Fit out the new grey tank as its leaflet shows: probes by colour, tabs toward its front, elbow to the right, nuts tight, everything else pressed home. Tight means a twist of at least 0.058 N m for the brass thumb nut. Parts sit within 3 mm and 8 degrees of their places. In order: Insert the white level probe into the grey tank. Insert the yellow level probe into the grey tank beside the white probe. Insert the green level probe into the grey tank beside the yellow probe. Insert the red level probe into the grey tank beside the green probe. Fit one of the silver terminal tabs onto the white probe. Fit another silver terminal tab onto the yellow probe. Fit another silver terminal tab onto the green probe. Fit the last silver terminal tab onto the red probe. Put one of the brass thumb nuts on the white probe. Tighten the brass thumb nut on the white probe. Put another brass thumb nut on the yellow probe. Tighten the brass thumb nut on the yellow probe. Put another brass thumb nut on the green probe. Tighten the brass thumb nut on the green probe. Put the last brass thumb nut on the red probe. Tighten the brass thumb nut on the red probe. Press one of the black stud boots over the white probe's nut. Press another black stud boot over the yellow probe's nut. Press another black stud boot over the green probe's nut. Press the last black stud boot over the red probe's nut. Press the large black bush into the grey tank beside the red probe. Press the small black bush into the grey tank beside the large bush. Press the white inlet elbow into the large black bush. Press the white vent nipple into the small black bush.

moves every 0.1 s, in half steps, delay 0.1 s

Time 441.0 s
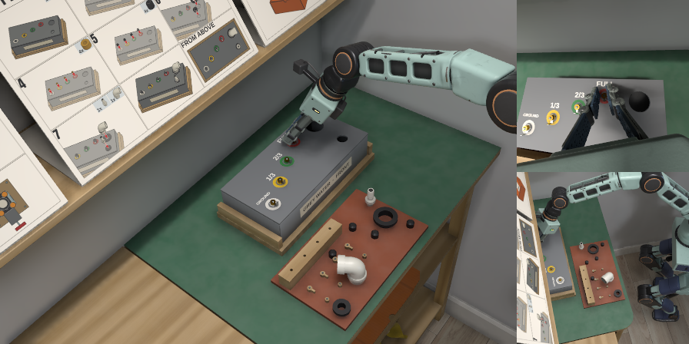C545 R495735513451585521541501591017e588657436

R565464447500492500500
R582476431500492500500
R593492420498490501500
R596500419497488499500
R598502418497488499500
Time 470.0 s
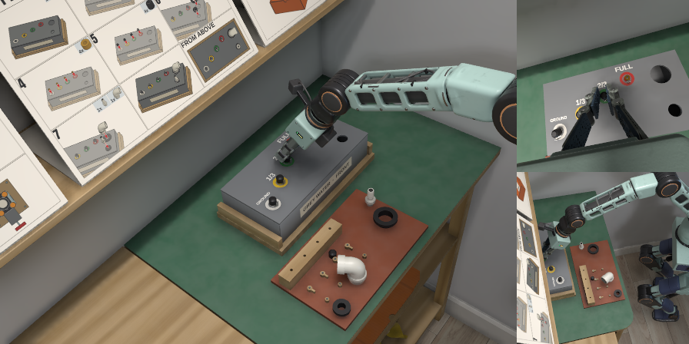C545 R491735498459584534565500576016e584648420

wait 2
R502516499
R502512499
R500506500
R501502502
R502500499
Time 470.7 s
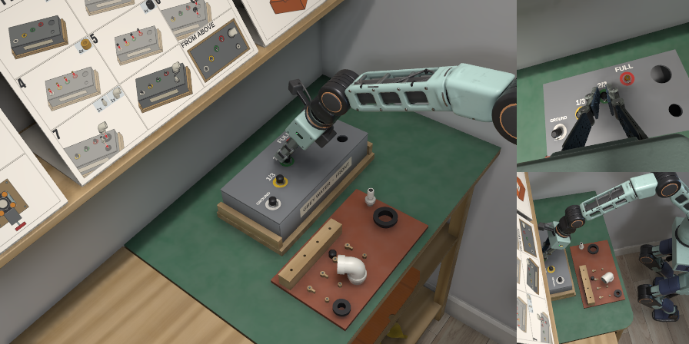C545 R491735498459585534565500576016e584648420

R502496499
hold
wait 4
R502498499
R502500499499500498510
hold
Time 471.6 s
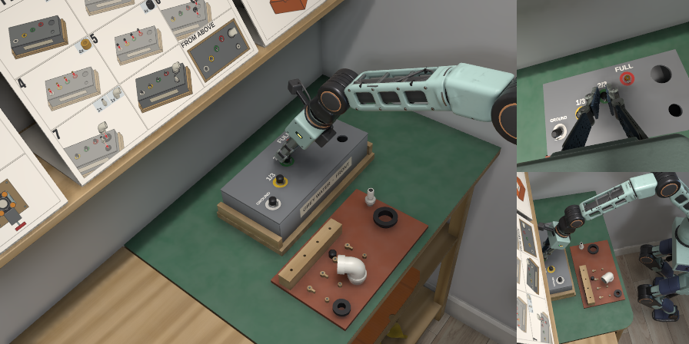C545 R491735498459585534565501576016e584648420

hold
hold
hold
hold
R500486500
R500476500
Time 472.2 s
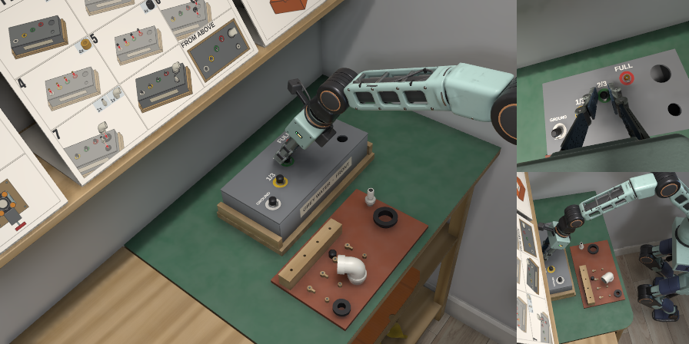C545 R491735497460585534565500576026e583648420

R504476490497504499500
R509488475496508495495
R518494449492514490500
R529498423488520488500
R537500407485526485500
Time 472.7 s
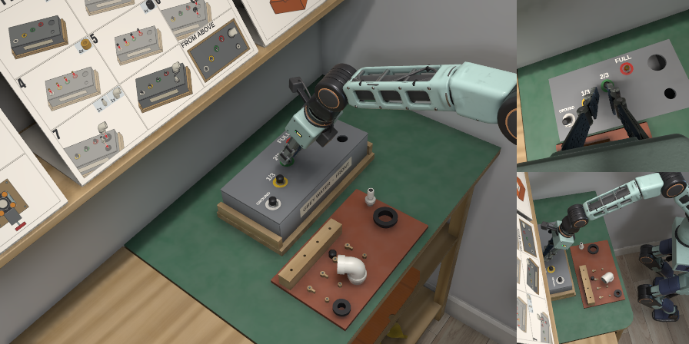C545 R494731490466588533571501571021e584645416

R540500397480530482500
R541500394478530483500
R543504395478530483500
R543512395479530485500
R541524396477528486500
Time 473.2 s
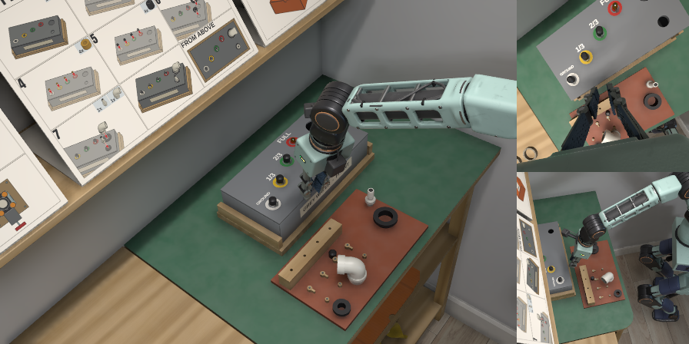C545 R505731462487597522587500549021e586639403

R538548409478526490500
R530570427482522492500
R521582450487514495500
R509574475492506497500
R505554491
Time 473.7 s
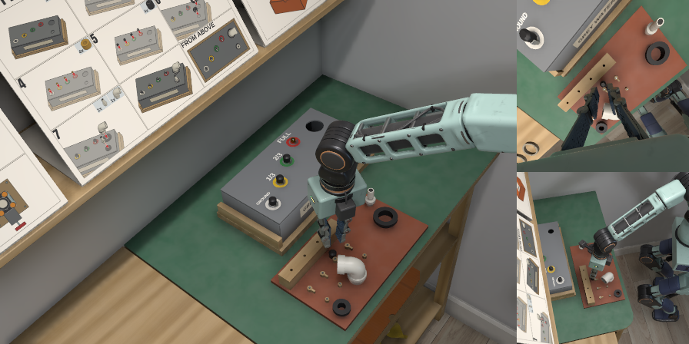C545 R513747442497600509595500532021e585638399

R501528497
R500510500
R500502500
hold
hold
hold
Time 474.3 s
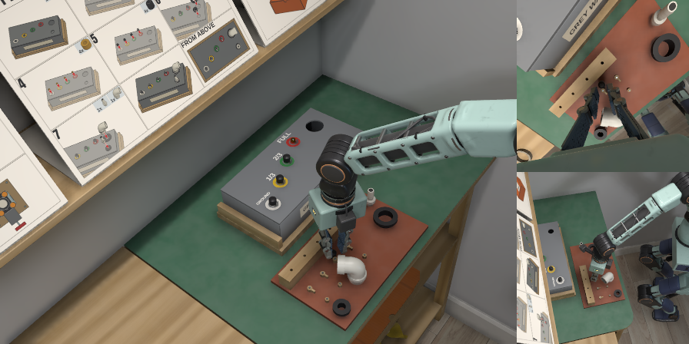C545 R513753442498600508595500532021e583640400

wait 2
R498504501
R498508501
R498512501
R500514500
R500514500
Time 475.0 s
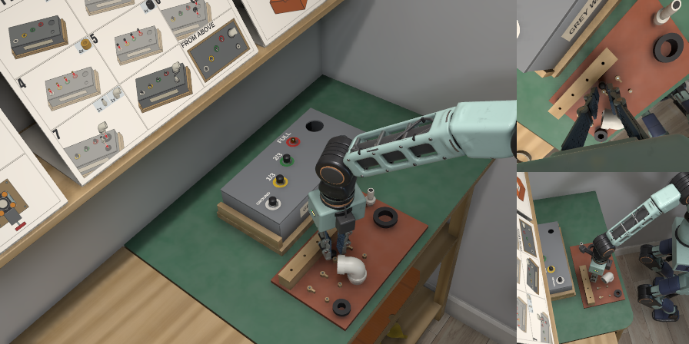C545 R513755442498600508595500532021e582641400

R502512499
R500510500
R500506500
hold
hold
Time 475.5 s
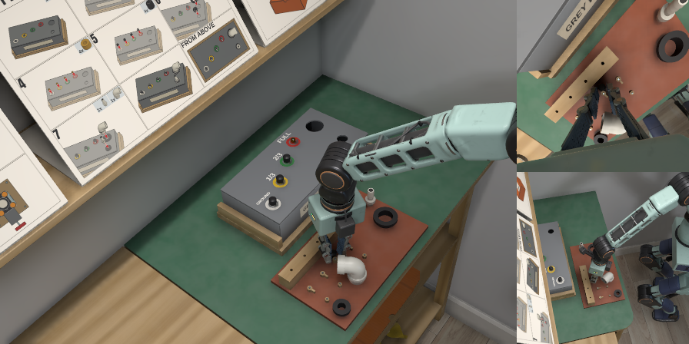C545 R513757442498600508595500532021e581642401

R500500500500500500479
hold
hold
hold
hold
hold
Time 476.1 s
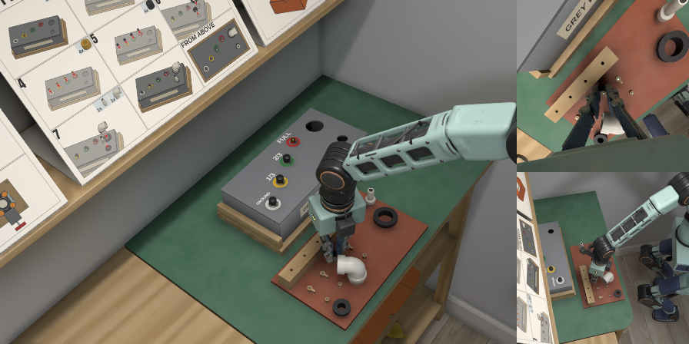C545 R513757442498600508595500532015e581642401

hold
hold
R506488504500496500500
R514476512500490500500
R530470526500478500500
R549476540500468500500
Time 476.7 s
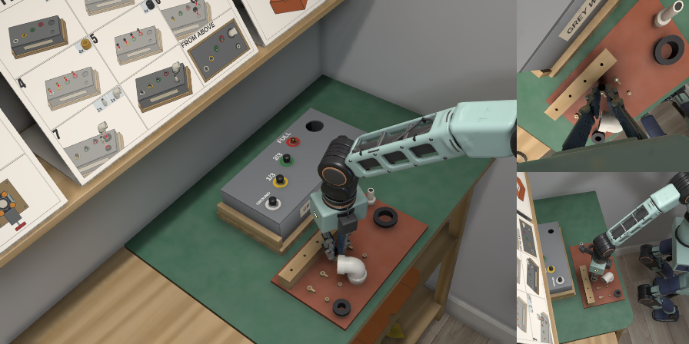C545 R514755443497600508594500535015e583640401

R556484546500464500500
R553496543500466500500
R535508531499476498500
R519516514499486498500
R506520504
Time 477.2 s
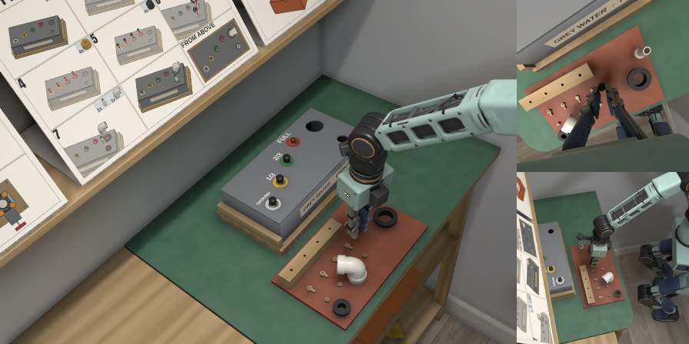C545 R527752453495600507580500560015e592637405

R501520502
R500518500
R500512500
R500506500
R500504500
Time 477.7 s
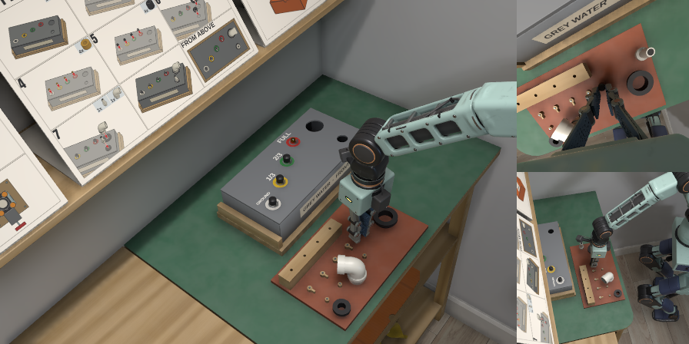C545 R527757454495600507578500562015e590638406

hold
hold
R500500500
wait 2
R500500500500500500510
hold
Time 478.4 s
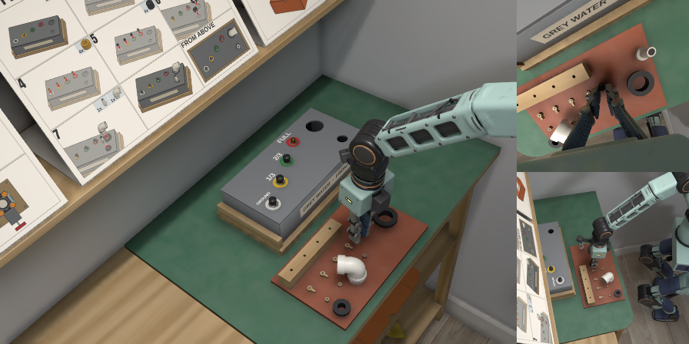C545 R527757454495600507578500562015e590638406

hold
hold
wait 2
R498488501504500505500
R499478503510498509500
R498480505522496517500
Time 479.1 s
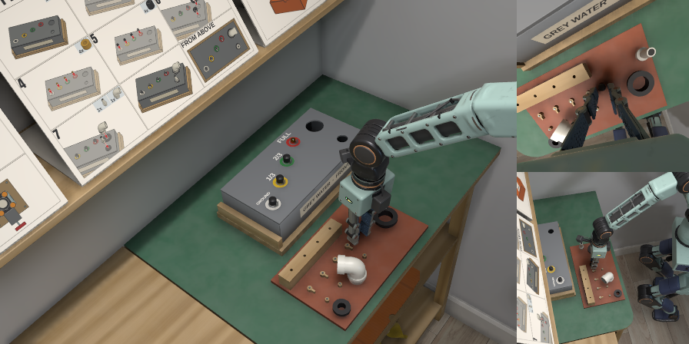C545 R527756454494600508578500562025e591638406

R495488509532494526500
R494494507539494531500
R495496509537494532500
R494498502525494524500
R497498499512496512500
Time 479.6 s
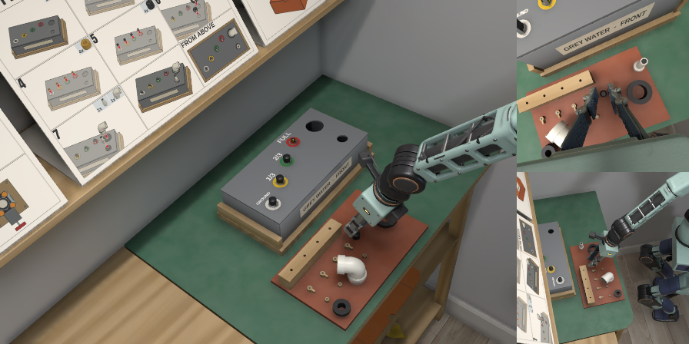C545 R526753456471589535575499566025e599632394

R498500501504498505500
R500500500503500501500
hold
hold
hold
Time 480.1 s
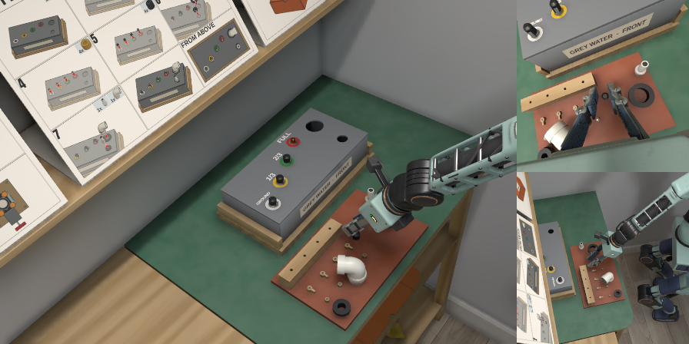C545 R526753456465585540574500567025e599631391

hold
R500502500
R500504500
R500508500
R500512500
R500516500
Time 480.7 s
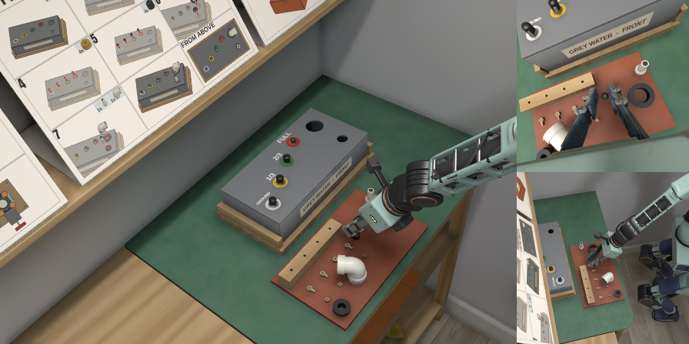C545 R526754456465585540574500567025e598631391

R502516499
R500512500
R500506500
hold
hold
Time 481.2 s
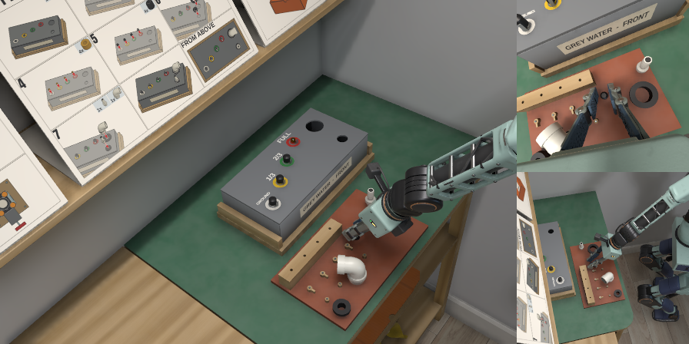C545 R526757456465585540574500567025e595632391

R501500502500500500475
hold
hold
hold
hold
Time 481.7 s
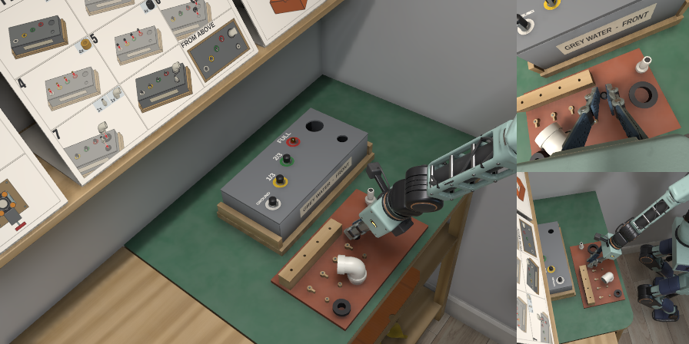C545 R526757456465585540574500567016e595632391

hold
hold
hold
R499488498
R498472501
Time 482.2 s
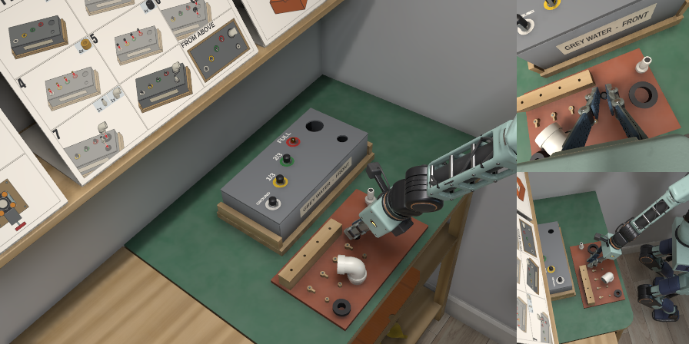C545 R526757456465585539574500567016e595632391

R494444511
R485420526500498500500
R470406553500496500500
R457410579498494501500
R447434596498494501500
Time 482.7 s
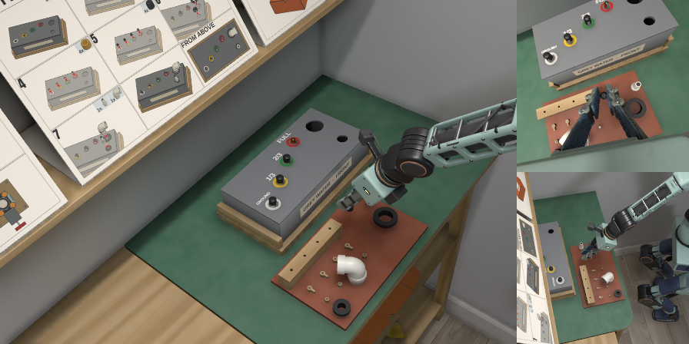C545 R521738465464585539573500568016e605630393

R444460605500494500500
R443484608503492501500
R441496609503492503500
R442502606503494503500
R443502604503494501500
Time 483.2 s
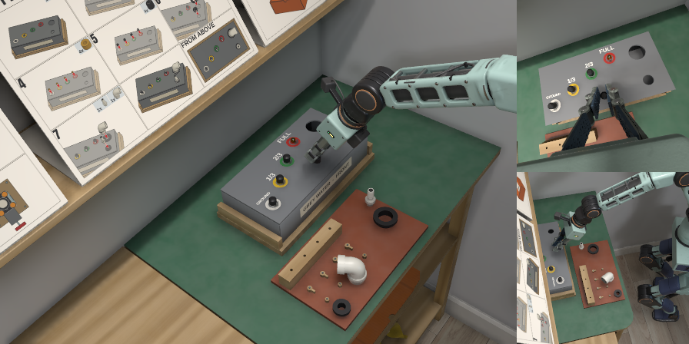C545 R506730493462586535568501573016e595638411

R450502592501494502500
R459500578501494502500
R473500550
R487502525
R495508509
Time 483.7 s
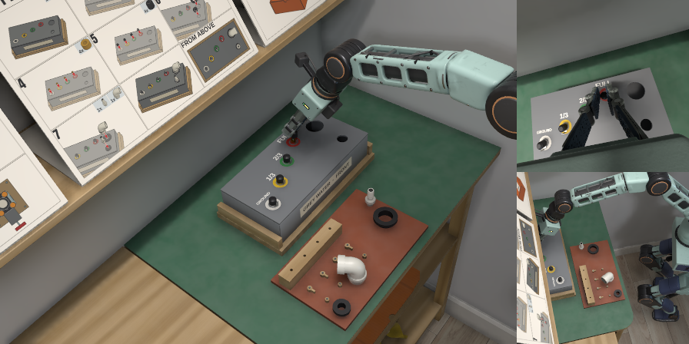C545 R496730513460586533565501576016e585653429

R499514503503500501500
hold
hold
hold
hold
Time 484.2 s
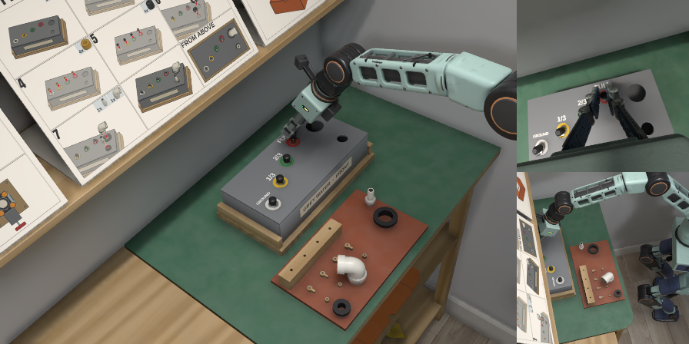C545 R495732514459585534565501576016e584654429

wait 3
R500502500
R499504498
R499506498
R500506500
R500508500
R500508500
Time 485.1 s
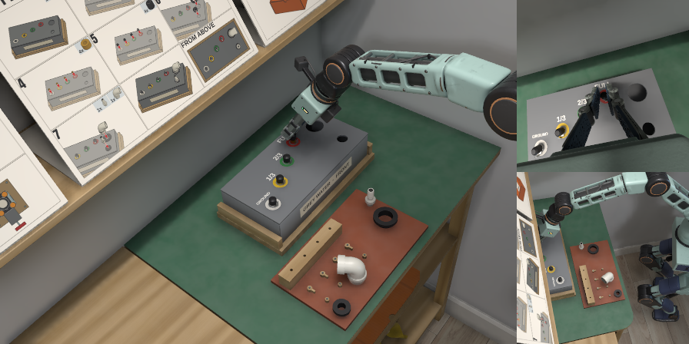C545 R495733514459585534565501576016e584654429

R500506500
R500504500
R500504500
hold
hold
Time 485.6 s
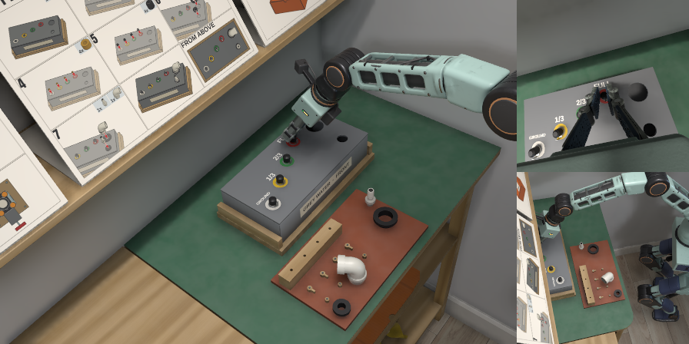C545 R495735514459585534565501576016e584654430

R500502500
R500506500
R500512500
R500518500
R500520500
R500520500
R500522500
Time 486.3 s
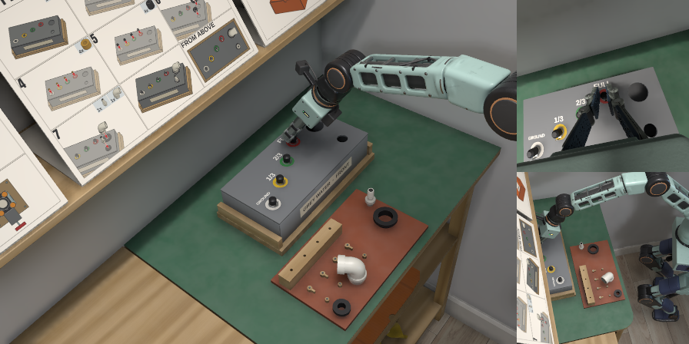C545 R495735514459584535565501576016e584654430

R500520500
R500516500
R500512500
R500508500
R500504500
R500500500
R500498500
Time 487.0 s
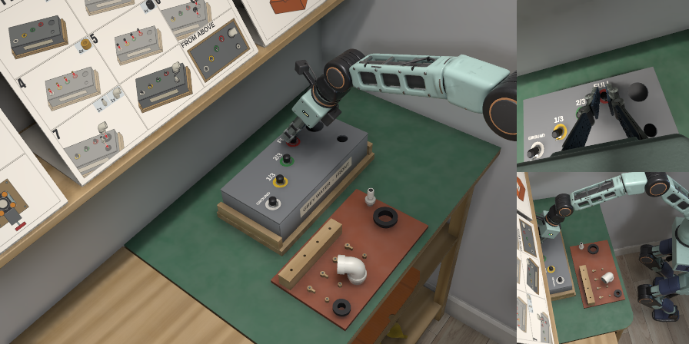C545 R495735514459585534565501576016e584654430

R500496500
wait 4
R500498500
R500500500500500500510
hold
hold
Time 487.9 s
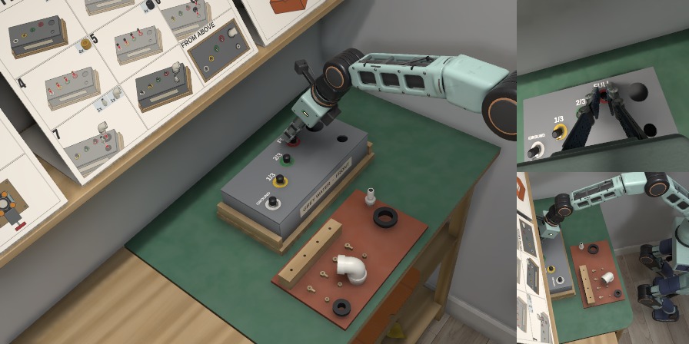C545 R495735514460585534565501576016e584654430

hold
hold
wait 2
R505490496
R512478488500500500537
R529476471
